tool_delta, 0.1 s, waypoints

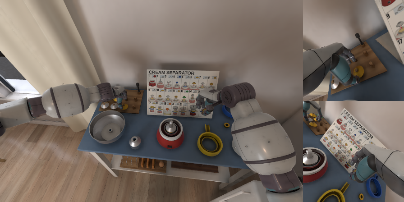R 237 624 460, 0 100 0, -24 1 97, 26, tips 21 35 153, 34 82 154, 9 81 154. L -238 739 627, 0 100 2, -7 2 -100, 60, tips 21 -17 153, 34 -97 154, 9 -98 155. Base. Camera 810, -4 76 65, 100 6 0

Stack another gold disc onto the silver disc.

R500500500500500499501t500500499i500501500m500501500 L500501516500500501499t500500500i500500500m500500500 B500500500
